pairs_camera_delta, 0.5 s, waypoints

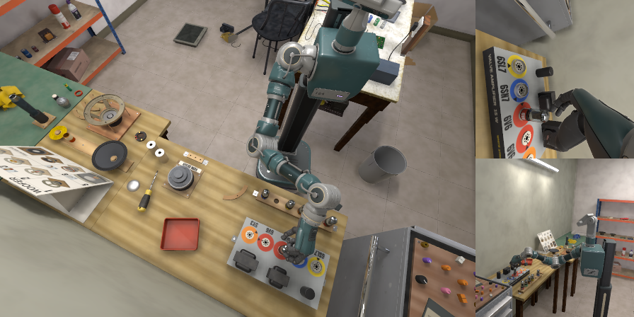R 162 289 701, -57 45 68, 15 88 -46, 37, tips 14 20 124, 24 72 126, 6 72 125, -10 41 61, -21 40 55. Base. Camera 891, 1 -44 -90

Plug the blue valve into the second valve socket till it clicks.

position x=-43 y=-165 z=+110 rotation rx=+0.8 ry=-2.6 rz=+4.4 grip=+2 thumb thumb_x=+0 thumb_y=-1 thumb_z=+0 index index_x=+0 index_y=+2 index_z=+0 middle middle_x=+1 middle_y=+1 middle_z=+0 ring ring_x=+0 ring_y=-1 ring_z=+4 little little_x=+1 little_y=-1 little_z=+5 | base forward=+0 left=+0 turn_left=+0.0
